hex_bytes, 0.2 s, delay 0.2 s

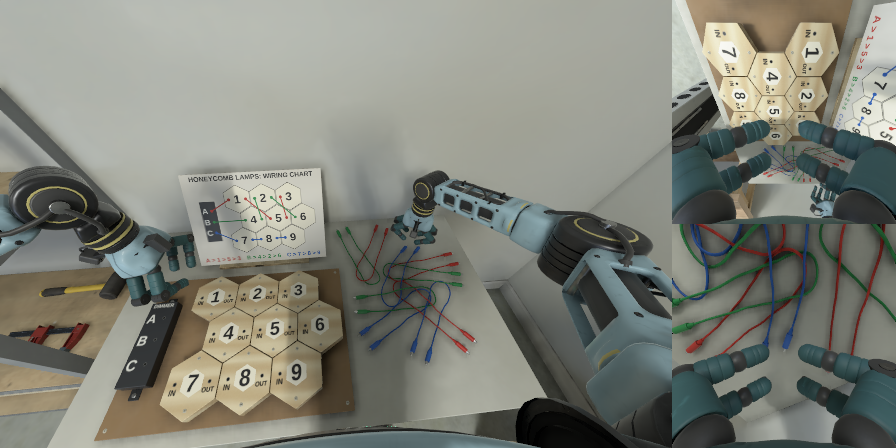R 244 582 454, 1 100 1, -91 0 42, 24, tips 19 -20 110, 19 20 109, -19 20 109, -19 -20 109. L -296 399 212, 23 97 2, -8 0 100, 24, tips 19 20 109, 19 -20 109, -19 -20 109, -19 20 109. Base. Head -5 48. Camera 671, 0 75 67, 100 0 0

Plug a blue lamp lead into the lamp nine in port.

8047FE7FD800800800C90800800800800800800800800800800800800800800800800800800C9B8008008008008008008008008008008008008E2800801800800
